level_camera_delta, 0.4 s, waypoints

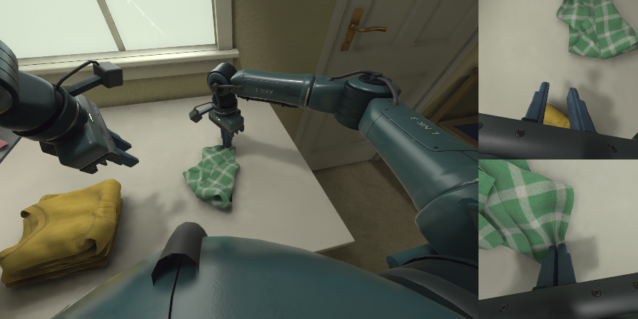R -39 411 437, 0 100 1, -65 -1 76, 2. L -216 255 242, 8 91 40, 56 29 -78, 28. Base. Head -14 48. Camera 1224, 0 75 66, 100 0 0

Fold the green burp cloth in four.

R500491499501501501498 L500500501 B500500500
